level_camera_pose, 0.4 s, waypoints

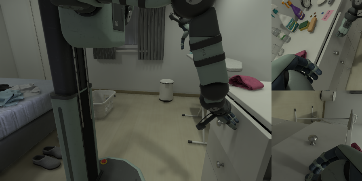R 358 304 493, 70 71 -14, 17 2 98, 6, tips 13 30 105, 17 49 105, 4 49 105, -10 48 102. L 261 41 797, -20 98 3, -79 -18 58, 33, tips 12 -17 105, 17 -62 105, 3 -62 106, -10 -62 102. Base. Camera 1066, 0 32 95, 100 0 0
R589576373570571486517502598006t500500500i500500500m500500500r500500500 L565510449480598503421482558033t500500500i500500500m500500500r500500500 B500500500

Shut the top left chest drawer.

R592576373570571486518502598006r499503502 L565510449480598503421482558032m500499500
